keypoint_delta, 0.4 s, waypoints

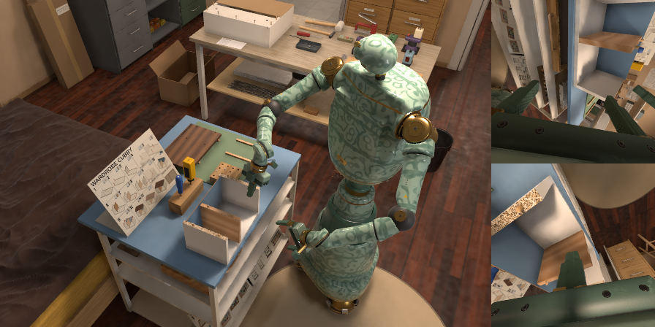R 18 1335 1221, -25 94 -24, 72 1 -69, 0. L 159 1425 1075, -59 58 56, -40 -81 42, 110. Base. Camera 1562, 0 69 72, 100 0 0

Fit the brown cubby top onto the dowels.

R500499512497500501504500495 L500497511501501499501500498 B410461515
